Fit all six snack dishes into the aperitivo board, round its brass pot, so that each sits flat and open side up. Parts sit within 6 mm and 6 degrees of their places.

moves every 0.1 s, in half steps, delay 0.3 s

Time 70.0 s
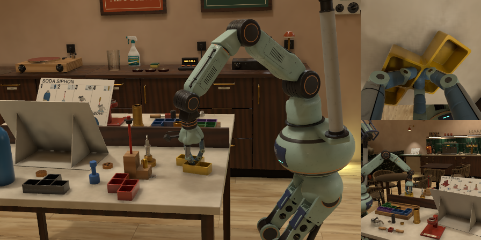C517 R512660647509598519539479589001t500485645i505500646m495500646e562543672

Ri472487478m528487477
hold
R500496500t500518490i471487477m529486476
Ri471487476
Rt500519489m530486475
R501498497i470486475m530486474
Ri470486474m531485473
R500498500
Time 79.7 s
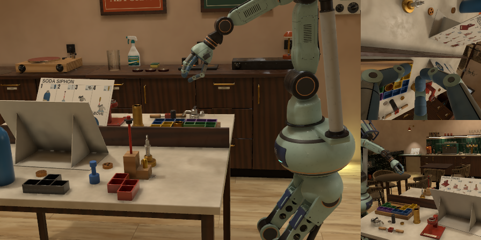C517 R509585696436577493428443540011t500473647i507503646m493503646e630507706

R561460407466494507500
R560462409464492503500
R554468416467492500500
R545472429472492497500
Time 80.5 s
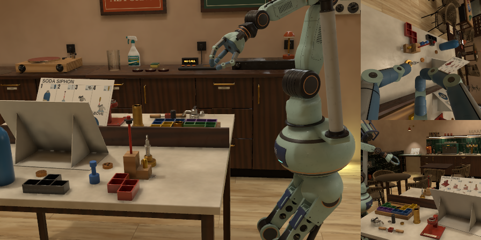C517 R534569658430559459431459559011t500473647i507503646m493503646e651511725

hold
hold
hold
hold
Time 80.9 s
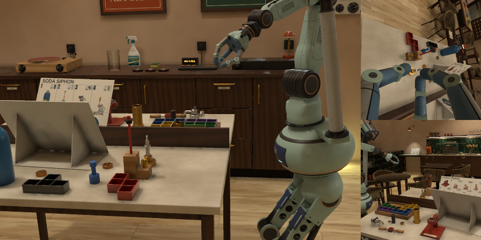C517 R537567654431557455430463561011t500473647i507503646m493503646e651512728

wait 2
B501501499
B504506498
R499502498 B508513496
B512519493
B516524490
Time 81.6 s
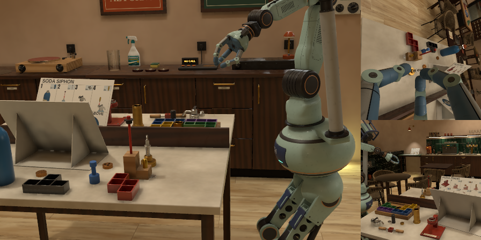C517 R537567654431557455430463561011t500473647i507503646m493503646e651512727

B519528489
B521531488
B522533488
B522534487
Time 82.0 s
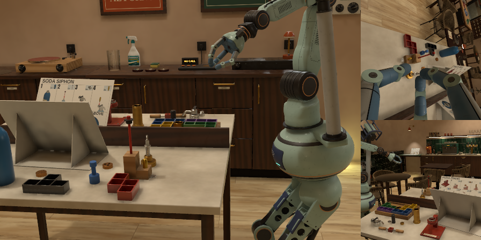C517 R531567646430557456431463562011t500473647i507503646m493503646e647512719

B521533487
B521532488
B519528489
B516523491
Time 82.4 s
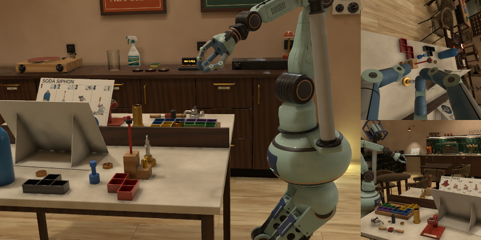C517 R520567634429557459433463565011t500473647i507503646m493503646e639512703

B512519493
B508513495
B504506497
hold
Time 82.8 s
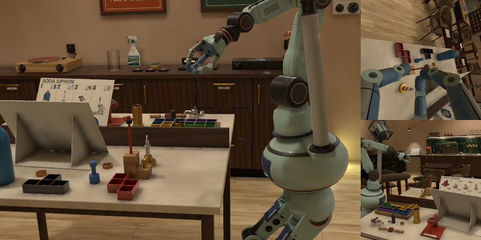C517 R511567624427557461435463567011t500473647i507503646m493503646e632512689

hold
hold
hold
hold
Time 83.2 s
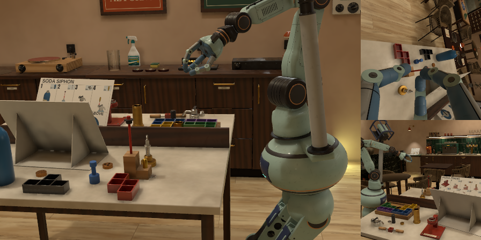C517 R509567623427557462436463568011t500473647i507503646m493503646e630512685

hold
hold
hold
R495500498502500499500
R468504488510496493500
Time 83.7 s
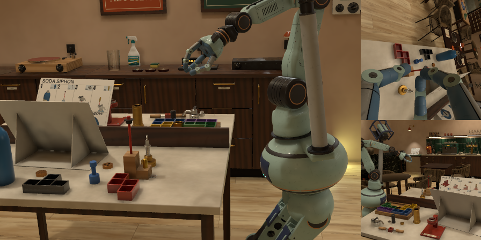C517 R509567623427557462436463568011t500473647i507503646m493503646e630512685

R436508474519492489500
R404512462526490484500
R388516456530488480500
R383524454531486477500
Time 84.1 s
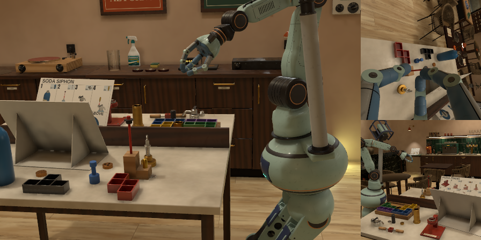C517 R505568621430561463434462564011t500473647i507503646m493503646e626511683

R385532455531484477500
R389546458529484478500
R397560461525484478500
R407580463523486479500
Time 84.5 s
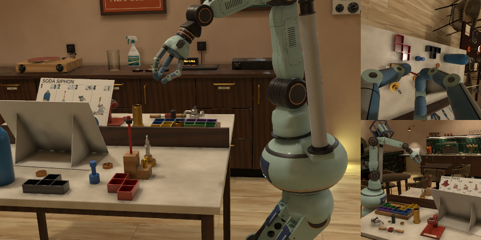C517 R481572612445579473421461548011t500473647i507503646m493503646e596507669

R420594468520486482500
R436608474517488484500
R452614482516492486500
R466620487515494489500
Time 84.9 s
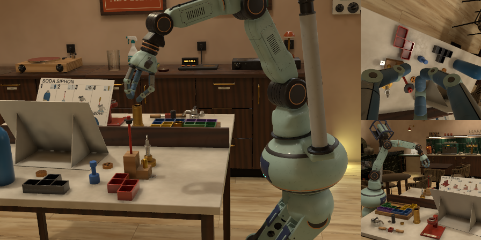C517 R460588604462591485410468531011t500473647i507503646m493503646e564517653

R478622490512496492500
R489626494508496494500
R497624497509498496500
R500622500509498496500
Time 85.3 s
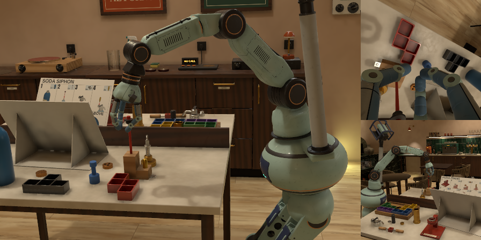C517 R450613601474596494405476522011t500473647i507503646m493503646e544532642

R500610500509498496500
R500592500507500497500
R499570498506500499500
R500538500
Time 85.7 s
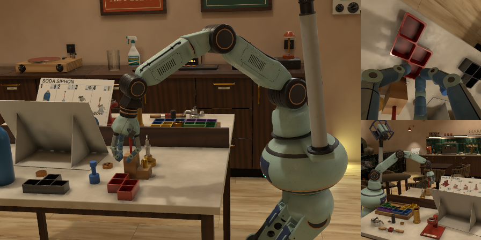C517 R449640600478598500404478518011t500473647i507503646m493503646e535544637

hold
hold
hold
hold
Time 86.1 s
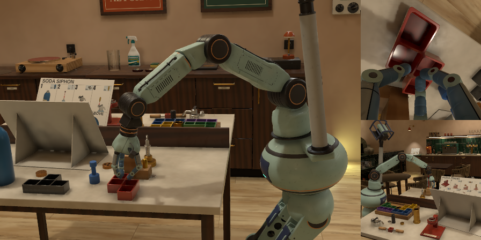C517 R449653600479598504404479517011t500473647i507503646m493503646e531552634

R499504498499498498500
R495508498
R492510497
R494508496501498502500
R497510499
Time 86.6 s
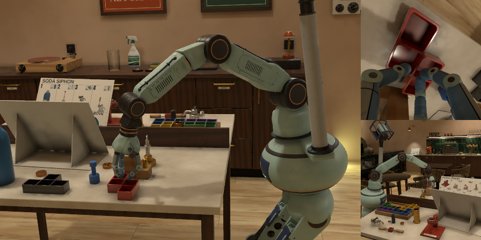C517 R449653600480598503404479517011t500473647i507503646m493503646e531552634

R500512500500500500500
R500512500
R500510500
R500510500
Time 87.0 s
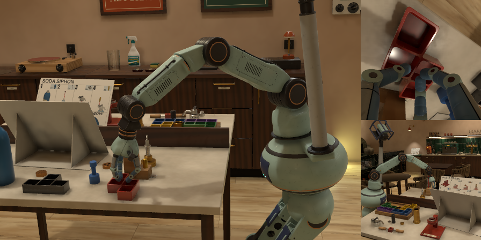C517 R448655600479598504404479516011t500473647i507503646m493503646e530554633

R500512500
hold
hold
R500500500
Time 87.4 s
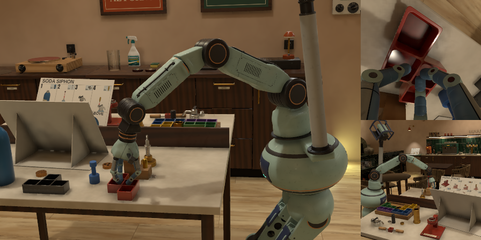C517 R448658600479598504404479516011t500473647i507503646m493503646e529556633

hold
Rt500502500i499500501m501500501
Rt500505500i497499501m504499501
R500502500t500505500i497499500
R500504500t500505500
Rt500505500
R500502500t500505500
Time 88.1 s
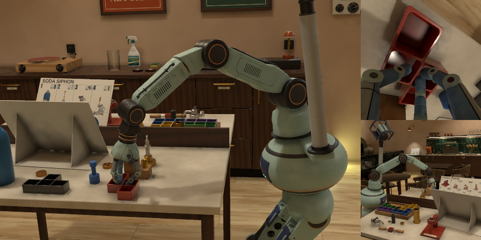C517 R448659600479598504404479516011t500475647i507503647m493503647e529556633

R500502500t500505500
Rt500501499i495498497m505498497
Rt500507496i487494492m514493491
Rt500515492i477488484m524488483
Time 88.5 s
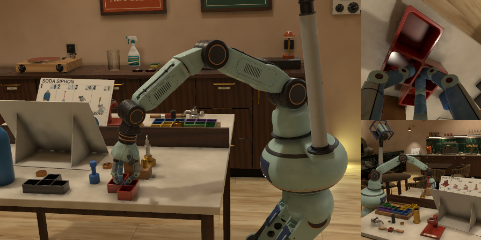C517 R448659600479598504404479516006t500481647i507503648m494503648e528557633

Rt500522487i469484473m532484472
Rt500521488m531485473
hold
hold
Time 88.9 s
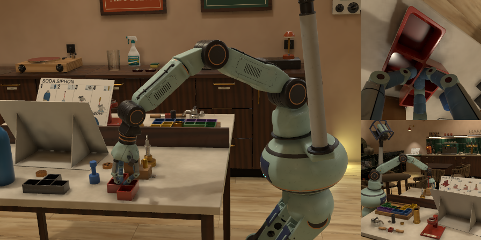C517 R448659600479598504404479516001t500485645i506500646m495500647e528557633

Ri470486474
hold
R501498502
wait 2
R500472500498500501500
R500442500
R502412499496498506500
